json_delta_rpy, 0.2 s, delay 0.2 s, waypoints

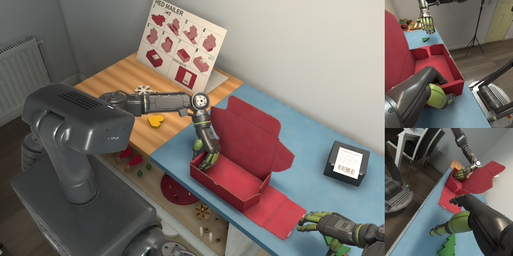R 456 -384 933, 0 16 -99, 3 99 16, 92, tips 36 5 126, 22 109 123, 4 115 124, -13 115 119, -31 109 99. L 456 68 891, -55 -2 -84, -1 100 -1, 4, tips 15 -33 124, 17 -51 124, 5 -52 125, -12 -52 122, -29 -51 109. Base. Camera -141 -454 1893, 51 47 -72, 68 -74 0

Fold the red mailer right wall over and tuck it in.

{"right": {"position": {"x": 1.4, "y": -1.0, "z": -0.3}, "rotation": {"roll": -0.1, "pitch": -0.1, "yaw": -0.4}, "grip": 1.00, "thumb": {"thumb_x": -21.3, "thumb_y": -17.4, "thumb_z": -3.0}, "index": {"index_x": -0.3, "index_y": -2.4, "index_z": 0.8}, "middle": {"middle_x": -0.2, "middle_y": -8.5, "middle_z": 1.2}, "ring": {"ring_x": 0.7, "ring_y": -7.0, "ring_z": 2.2}, "little": {"little_x": 2.8, "little_y": -6.4, "little_z": 3.9}}, "left": {"position": {"x": -0.9, "y": 0.2, "z": -6.0}, "rotation": {"roll": 0.5, "pitch": 1.7, "yaw": 0.3}, "grip": 0.00, "thumb": {"thumb_x": 1.6, "thumb_y": -30.0, "thumb_z": -13.0}, "index": {"index_x": 2.0, "index_y": 16.0, "index_z": -8.0}, "middle": {"middle_x": 0.3, "middle_y": 7.0, "middle_z": -3.4}, "ring": {"ring_x": 0.5, "ring_y": 2.8, "ring_z": -1.3}, "little": {"little_x": 1.3, "little_y": 1.2, "little_z": -0.6}}, "base": {"forward": -0.2, "left": 0.1, "turn_left": 0.0}}
